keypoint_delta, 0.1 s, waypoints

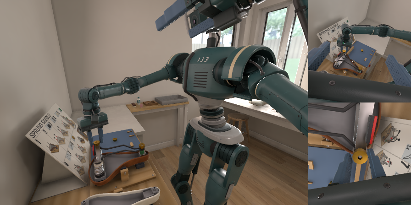R -260 335 561, 1 100 -1, -74 0 -68, 31. L 59 -69 357, -67 32 67, 71 3 70, 110. Base. Camera 480, -1 28 96, 100 2 0

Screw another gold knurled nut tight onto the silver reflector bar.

R501500500465499513533499489 L500501500
